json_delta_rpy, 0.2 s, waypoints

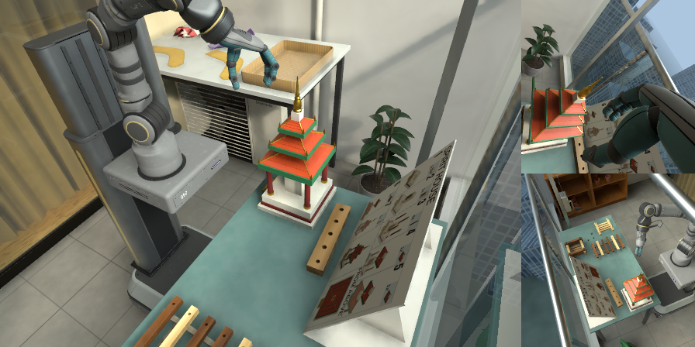R 423 11 410, -1 0 -100, 70 71 -1, 50, tips 13 8 105, 18 70 106, 4 71 106. Camera 784 -498 708, -44 62 -66, 85 52 -8

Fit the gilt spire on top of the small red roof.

{"arm": {"position": {"x": -1.3, "y": -2.0, "z": -1.5}, "rotation": {"roll": -0.6, "pitch": 0.3, "yaw": 0.0}, "thumb": {"thumb_x": 0.1, "thumb_y": -0.2, "thumb_z": 0.0}, "index": {"index_x": 0.1, "index_y": 0.2, "index_z": 0.0}, "middle": {"middle_x": 0.0, "middle_y": 0.1, "middle_z": 0.0}}}
